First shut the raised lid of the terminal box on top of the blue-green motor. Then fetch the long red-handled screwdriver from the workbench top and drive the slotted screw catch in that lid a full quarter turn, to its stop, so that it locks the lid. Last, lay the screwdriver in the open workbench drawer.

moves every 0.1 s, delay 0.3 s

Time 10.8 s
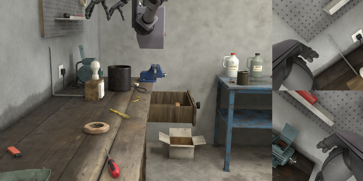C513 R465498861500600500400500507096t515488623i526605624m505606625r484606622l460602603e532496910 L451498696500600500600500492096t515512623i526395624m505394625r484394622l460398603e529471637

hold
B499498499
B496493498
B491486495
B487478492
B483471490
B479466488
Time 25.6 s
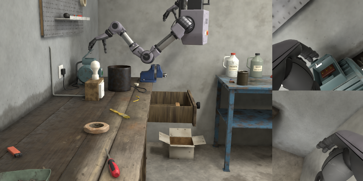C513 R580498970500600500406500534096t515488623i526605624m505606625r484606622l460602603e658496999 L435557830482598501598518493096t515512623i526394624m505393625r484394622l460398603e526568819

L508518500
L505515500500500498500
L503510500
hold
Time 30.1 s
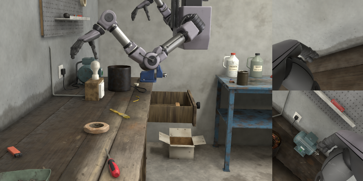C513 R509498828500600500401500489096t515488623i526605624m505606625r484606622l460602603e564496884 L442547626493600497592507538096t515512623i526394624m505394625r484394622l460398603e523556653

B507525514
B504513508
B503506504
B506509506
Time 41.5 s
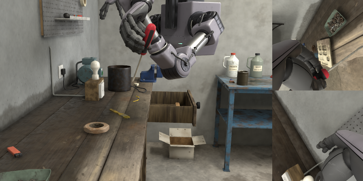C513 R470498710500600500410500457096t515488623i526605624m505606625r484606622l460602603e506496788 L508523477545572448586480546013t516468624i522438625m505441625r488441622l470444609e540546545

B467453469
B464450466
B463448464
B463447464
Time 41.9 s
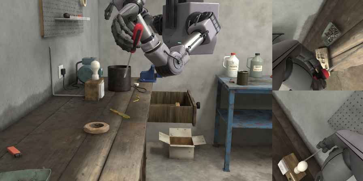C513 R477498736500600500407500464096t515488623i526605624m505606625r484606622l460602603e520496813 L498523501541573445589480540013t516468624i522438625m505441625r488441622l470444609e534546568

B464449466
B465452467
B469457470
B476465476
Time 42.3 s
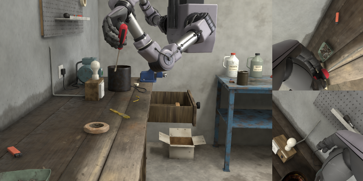C513 R491498773500600500403500474096t515488623i526605624m505606625r484606622l460602603e541496845 L487523537535573441593480530013t516468624i522438625m505441625r488441622l470444609e530546600

B482473482
B488482488
B494492494
Lt502466484l499502499 B497494496
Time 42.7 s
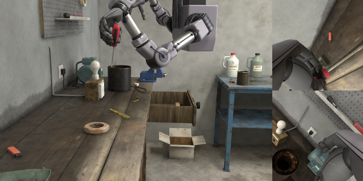C513 R505498801500600500402500482096t515488623i526605624m505606625r484606622l460602603e559496866 L481523566530573438595480522013t516468624i522438625m505441625r488441622l470444609e529546623

Ll499502499 B496487493
Ll499502500 B493475486
Ll499500500 B489464479
Ll499501500 B485455474
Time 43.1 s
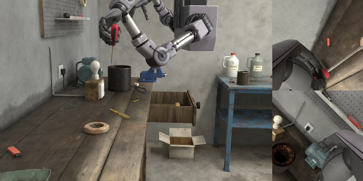C513 R508498806500600500401500484096t515488623i526605624m505606625r484606622l460602603e563496871 L479522572528572437596480520013t515468624i522438625m505441625r488441622l470444609e529546629

Ll499502499 B482447470
Ll499502500 B480442466
Ll499501500 B479440464
Ll499501500 B478439464
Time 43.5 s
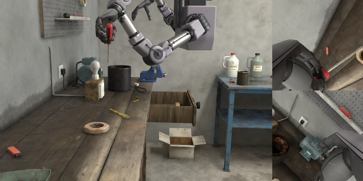C513 R518498834500600500400500492096t515488623i526605624m505606625r484606622l460602603e577496892 L471523602523573435597480513013t515468624i522438625m505441625r488441622l470444609e524546653

Ll499502499 B479439465
Ll499502499 B480441466
Ll499502500 B482447469
Lm500511495l499501500 B484455473
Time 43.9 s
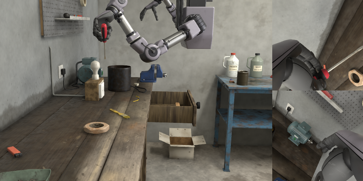C513 R533498864500600500400500501096t515488623i526605624m505606625r484606622l460602603e600496920 L464523638517573433598480503013t515468624i522438625m505441625r488441622l470443609e522546688

Ll499501500 B488464479
Ll499502499 B492474484
Ll499502500 B495485491
Ll499501500 B498493496
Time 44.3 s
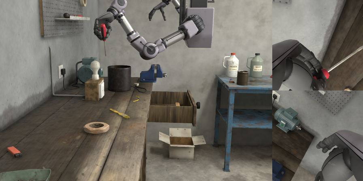C513 R549498892500600500401500510096t515488623i526605624m505606625r484606622l460602603e619496940 L460523673511573432598480495013t515468624i522438625m505441625r488441622l470444609e522546715

Ll499501500 B500491495
Ll499502499 B500481489
Ll499502499 B499468481
Ll499502500 B498456475
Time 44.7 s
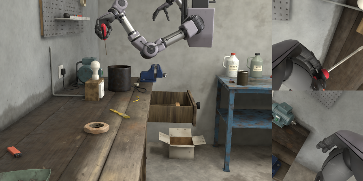C513 R554498899500600500401500513096t515488623i526605624m505606625r484606622l460602603e624496944 L459523683509572432598480492013t515468624i522438625m505441625r488441622l470443609e522546722

Ll498501500 B498447471
Ll498501500 B498440467
Ll499502499 B497437464
Ll499502500 B496434462
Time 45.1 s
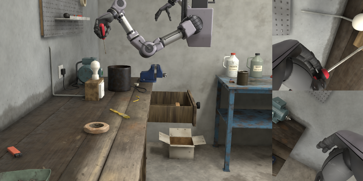C513 R563498917500600500402500519096t515488623i526605624m505606625r484606622l460602603e637496960 L455523707505573431597480486013t515468624i522438625m505441625r488441622l470443609e520546746

Ll499501500 B496434462
Ll498501500 B497438465
Ll499502499 B498442467
Ll499502499 B498449471
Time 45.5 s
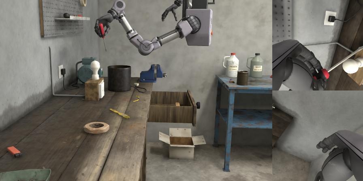C513 R584498953500600500405500531096t515488623i526605624m505606625r484606622l460602603e660496984 L451523758497573431595480474013t515468624i522438625m505441625r488441622l470443609e520546784

Lm500512494l498501500 B498459476
Ll498500500 B499469482
Ll498500500 B500480488
Ll498501500
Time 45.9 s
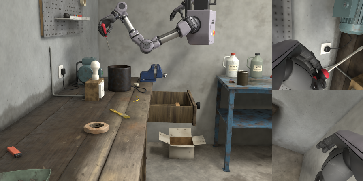C513 R599497975500600500408500538096t515488623i526605624m505606625r484606622l460602603e680496999 L452523791491573432592480467013t515468624i522438625m505441625r488441622l470444609e523546814

Ll498501500
Ll498501500
Ll498502500
Ll498501500
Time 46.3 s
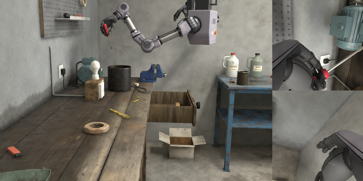C513 R606498983500600500409500541096t515488623i526605624m505606625r484606622l460602603e685496999 L453523803489573432591480464013t515468624i522438625m505441625r488441622l470443609e524546821

Ll498502500
Ll498502500
Ll498502500
Ll499502499
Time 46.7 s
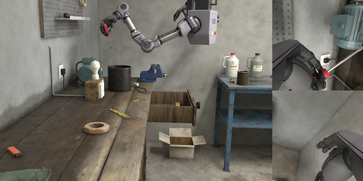C513 R605498982500600500409500541096t515488623i526605624m505606625r484606622l460602603e685496999 L452523802489573432591480464013t515468624i522438625m505441625r488441622l470443609e524546820

Ll499502499
L499500500l498502499
L494501501499498501500l498500500
L486503503497495502500l498500500
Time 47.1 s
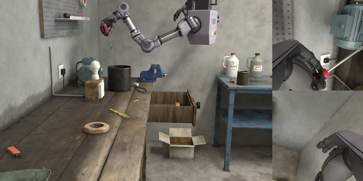C513 R605498982500600500409500541096t515488623i526605624m505606625r484606622l460602603e685496999 L452523802489573432591480464013t515468624i522438625m505441625r488441622l470443609e524546821

L476506508494492503500l498500500
L468507512490490504500l498501500
L467505518486492505500t503466485l498501500
L468502523484495505500l498501500
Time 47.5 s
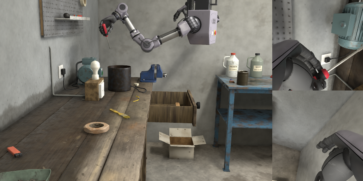C513 R605498982500600500409500541096t515488623i526605624m505606625r484606622l460602603e685496999 L448524803491570429593481470013t515468624i522438625m505441625r488441622l470443609e523544826

L471500528483499504500l498501500
L473499532483502504500l498501500
L476498536483505504500l498501500
L479499538483507503500l498501500
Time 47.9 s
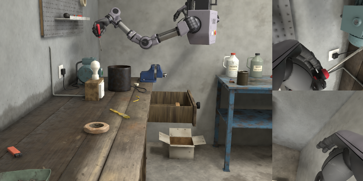C513 R605498982500600500409500541096t515488623i526605624m505606625r484606622l460602603e685496999 L435525811496555417597482484013t515468624i522438625m505441625r488441622l470443609e522539841

L483504534486507502500l498501500
L488510525490506502500l498501500
L494517513494503501500l498501500
L498522505l498501500
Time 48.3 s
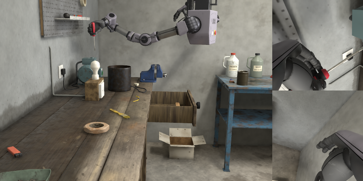C513 R605498982500600500409500541096t515488623i526605624m505606625r484606622l460602603e685496999 L424524827487531406596482480013t515468624i522438625m505442625r488441622l470443609e523535851

L499521501l498501500
L500516500500501500500l498501500
L500510500l498501500
L500507500l498501500
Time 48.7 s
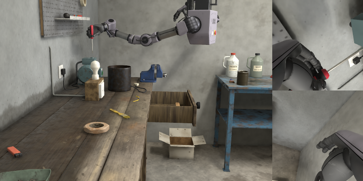C513 R605498982500600500409500541096t515488623i526605624m505606625r484606622l460602603e685496999 L422531831484526405596482479013t515468624i522438625m505442625r488441622l470443609e525538852

Ll498501500
L500501499l498501500
Ll498502500
Ll498502500
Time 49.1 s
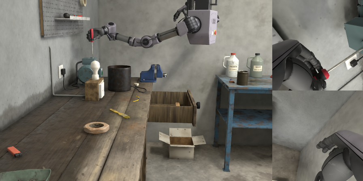C513 R605498982500600500409500541096t515488623i526605624m505606625r484606622l460602603e685496999 L422535831483526405596482478013t515468624i522438625m505442625r488441622l470443609e525541852

Ll498502500
L499500501l498502500
L498501501500499500500l498502499
L499502500l498502499
L500502500l498502500
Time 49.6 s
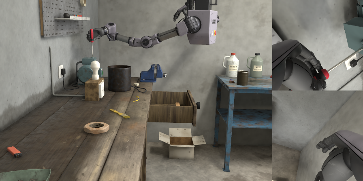C513 R605498982500600500409500541096t515488623i526605624m505606625r484606622l460602603e685496999 L422536831483526405596482478013t515468624i522438625m505442625r488441622l470443609e525540852

L500502500l498500500
L499502500l498500500
L500502500l498502500
Ll498501500
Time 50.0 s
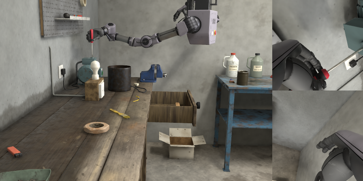C513 R605498982500600500409500541096t515488623i526605624m505606625r484606622l460602603e685496999 L422536831484526405596482479013t515468624i522438625m505442625r488441622l470443609e525540852

L500501500l498501500
Ll498502500
Ll498502500
Ll498502500
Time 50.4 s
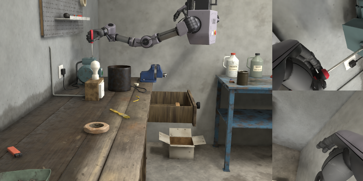C513 R605498982500600500409500541096t515488623i526605624m505606625r484606622l460602603e685496999 L422537831484526405596482479013t515468624i522438625m505442625r488441622l470443609e525540852

Li498522490l498502499
L500500500500501500500l498502499
L501500500500503500500l498502500
L502501500500508500500i498521491l498500500
L502501499500513500500t504466484l498501500
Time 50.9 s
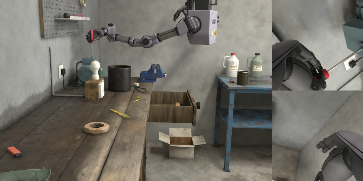C513 R605498982500600500409500541096t515488623i526605624m505606625r484606622l460602603e685496999 L422537831483526405596482478013t515469624i522439625m505442625r488441622l470444609e525540852

L503501499500516500500l498502500
L503500499500517500500l498501500
L503500499500518500500l498501500
L503500498500518500500l498502499
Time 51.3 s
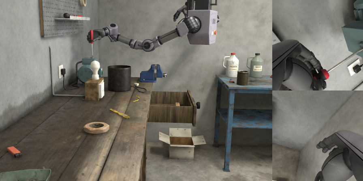C513 R605498982500600500409500541096t515488623i526605624m505606625r484606622l460602603e685496999 L422537831464526410589482459013t515469624i522439625m505442625r488441622l470443609e529550849

L503500498500518500500l498502500
L503500498501518500500l498501500
L503500498501517500500l498501500
L503500497500518500500l498502499
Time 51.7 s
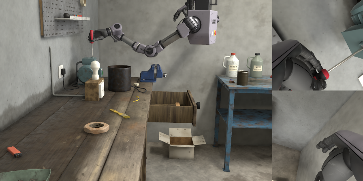C513 R605498982500600500409500541096t515488623i526605624m505606625r484606622l460602603e685496999 L422537831444526421577482439013t515469624i522439625m505442625r488441622l470443609e533559841

L502500497500518500500l498502500
L502500497500518500500l498501500
L502500497500518500500l498501500
L502500496501518499500l498502500
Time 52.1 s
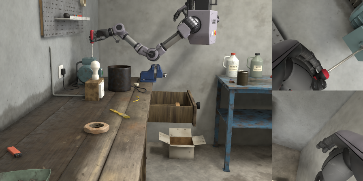C513 R605498982500600500409500541096t515488623i526605624m505606625r484606622l460602603e685496999 L423537831423526441556482419013t515469624i522439625m505442625r488441622l470443609e536564831

L501500496501519499500l498502500
L501500496500518500500l498501500
L501501496500518500500l498502499
L501500496501518499500l498502499
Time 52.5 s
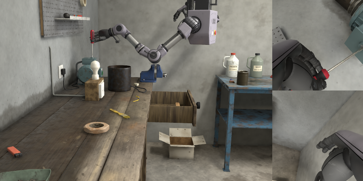C513 R605498982500600500409500541096t515488623i526605624m505606625r484606622l460602603e685496999 L423537830412526461535482408013t515468624i522439625m505442625r488441622l470444609e537565816

L500500495501518499500l498502500
L500501495500519499500l497500500
L500501495500519499500l497501500
L500501495501518499500l498502500
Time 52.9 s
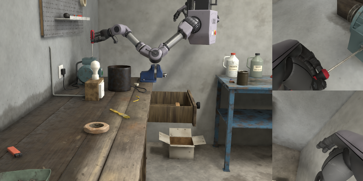C513 R605498982500600500409500541096t515488623i526605624m505606625r484606622l460602603e685496999 L424537830404526486510482402013t515469624i522439625m505442625r488441622l470444609e538560800

L499501494501518499500t503466485l497501500
L499501494500519499500l498501500
L499501495500518499500l498502499
L499500496500518499500l498501500
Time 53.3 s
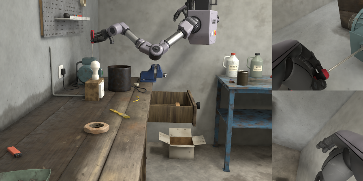C513 R605498982500600500409500541096t515488623i526605624m505606625r484606622l460602603e685496999 L424537830405526515480482404013t515468624i522439625m505442625r488441622l470443609e537552790

L499500496500515499500l497501500
L500500497500511500500l497500500
Ll497501500
L500500500500502499500r500506498l497501500
